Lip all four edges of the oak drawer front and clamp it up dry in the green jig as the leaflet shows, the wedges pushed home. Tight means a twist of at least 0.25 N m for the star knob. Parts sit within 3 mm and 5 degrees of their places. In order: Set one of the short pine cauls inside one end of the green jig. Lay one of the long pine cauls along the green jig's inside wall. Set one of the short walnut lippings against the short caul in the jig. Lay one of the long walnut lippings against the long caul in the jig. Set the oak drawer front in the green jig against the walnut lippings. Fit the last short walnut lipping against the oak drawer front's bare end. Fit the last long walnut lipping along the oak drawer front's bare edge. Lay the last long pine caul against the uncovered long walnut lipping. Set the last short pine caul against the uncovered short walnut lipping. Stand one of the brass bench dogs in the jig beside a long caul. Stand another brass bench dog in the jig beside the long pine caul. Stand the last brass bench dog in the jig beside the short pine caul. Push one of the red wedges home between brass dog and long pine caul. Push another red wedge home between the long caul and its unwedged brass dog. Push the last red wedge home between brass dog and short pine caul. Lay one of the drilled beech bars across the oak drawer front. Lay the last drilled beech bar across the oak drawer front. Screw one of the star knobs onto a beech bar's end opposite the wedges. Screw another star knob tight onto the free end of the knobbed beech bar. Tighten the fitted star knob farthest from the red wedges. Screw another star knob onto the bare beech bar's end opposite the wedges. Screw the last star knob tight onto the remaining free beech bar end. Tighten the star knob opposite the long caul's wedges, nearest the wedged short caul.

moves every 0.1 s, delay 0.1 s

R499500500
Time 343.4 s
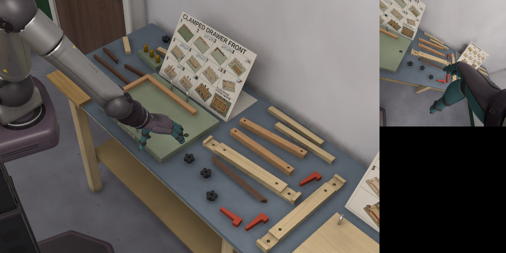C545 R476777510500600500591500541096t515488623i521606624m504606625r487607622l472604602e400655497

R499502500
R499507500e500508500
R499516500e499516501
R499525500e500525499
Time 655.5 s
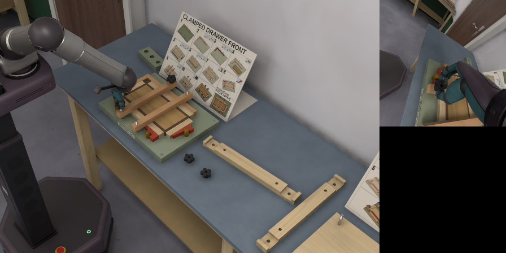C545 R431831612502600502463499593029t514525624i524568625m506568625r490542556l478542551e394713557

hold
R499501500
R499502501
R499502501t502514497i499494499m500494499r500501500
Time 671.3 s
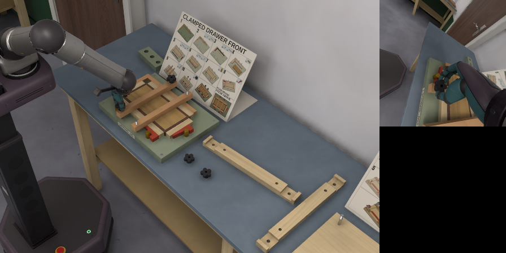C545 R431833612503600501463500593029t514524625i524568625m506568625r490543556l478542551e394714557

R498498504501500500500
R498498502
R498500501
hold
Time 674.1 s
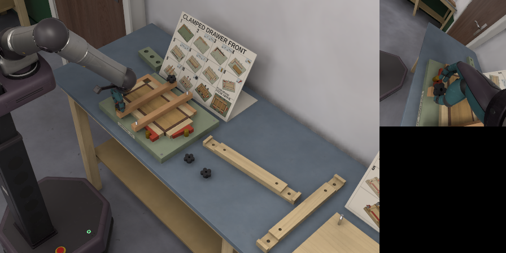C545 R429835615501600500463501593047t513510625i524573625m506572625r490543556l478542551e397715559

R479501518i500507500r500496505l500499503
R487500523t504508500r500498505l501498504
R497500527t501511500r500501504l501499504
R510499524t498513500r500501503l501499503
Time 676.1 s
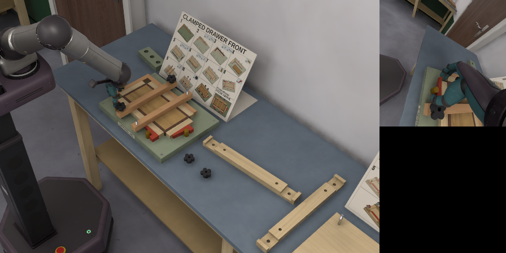C545 R424835624500600500463500593055t523512624i524582625m506582625r490541566l478539560e399714561

R525501494t492502500
R519501483t492498500
R511501476t493493500
R499500474t495491500
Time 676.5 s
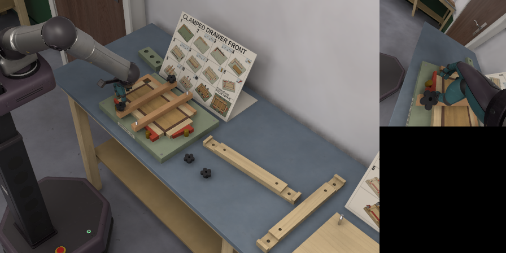C545 R432835623500600500463500593045t514522624i524582625m506582625r490541566l478539560e402716563

R488500477t499488500
R479500484t504489501
R473500494t507493501
R474500505t509497501
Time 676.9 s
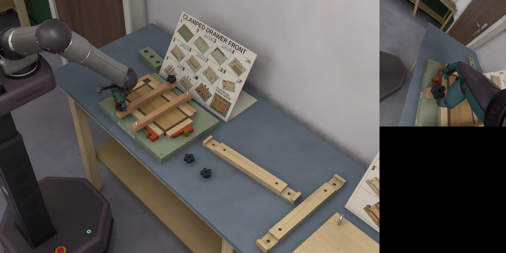C545 R429836616500600500463500593059t507508623i524582625m506582625r490541566l478539560e398716559

R478500516t510503501
R487500523t508507501
R498499526t505510501
R510499523t500512500
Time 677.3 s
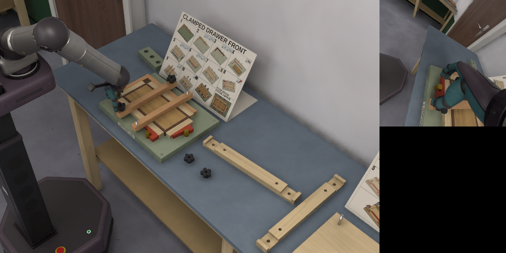C545 R423836620500600500463500593064t520503624i524582625m506582625r490541566l478539560e397714559

R520500517t496511500
R525500506t494508500
R525500495t492503500
R520501483t490498500
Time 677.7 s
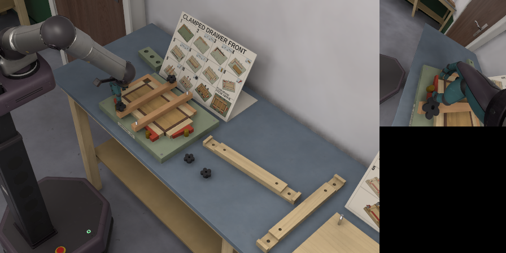C545 R428836625500600500463500593047t522520624i524582625m506582625r490541566l478539560e401716563

R511501476t492493500
R499501474t494490500
R488500477t499488500
R479500484t503490500
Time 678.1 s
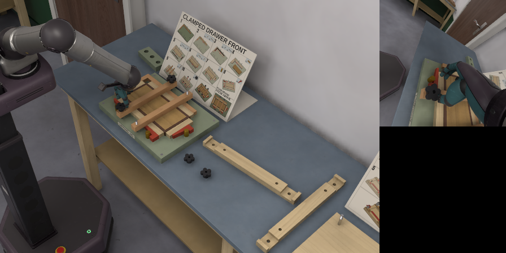C545 R432836618500600500463500593050t507517623i524582625m506582625r490541566l478539560e401717561

R473500493t507493501
R474500505t510498501
R478500516t511502501
R487499524t509507501
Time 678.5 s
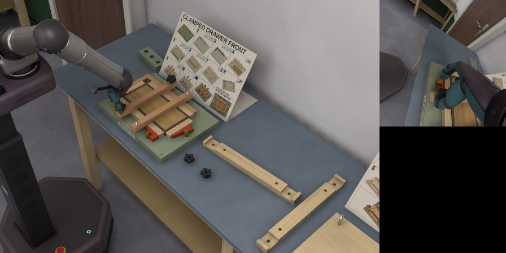C545 R425836616500600500463500593064t512502624i524582625m506582625r490541566l478539560e396715558

R498499527t505510501
R510499523t500512500
R519500517t496511500
R525500505t494507500
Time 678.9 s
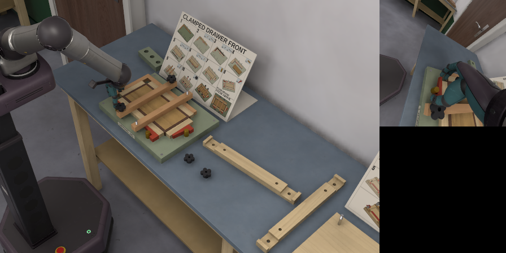C545 R424836624500600500464500593055t523512624i524582625m506582625r490541566l478539560e399715561

R525500494t492502500
R520501483t491498500
R511501476t492493500
R499501474t495490500
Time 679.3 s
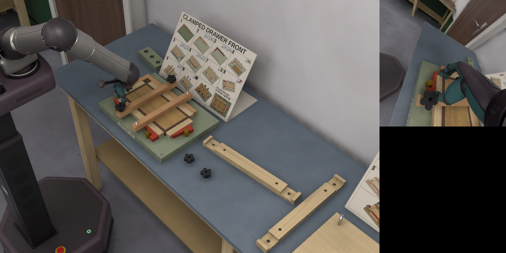C545 R432836623500600500463500593045t514522624i524582625m506582625r490541566l478539560e402717562

R489501476t499488500
R488500484t504489500
R491500492t507493501
Rt508496501
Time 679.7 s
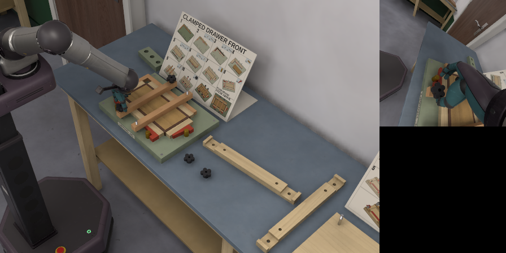C545 R430836615500600500463500593057t508510623i524582625m506582625r490541566l478539560e399717559

Rt508499501
R498499500t507502501
Rt504500500i500495500m500495500
R499498497t501501500
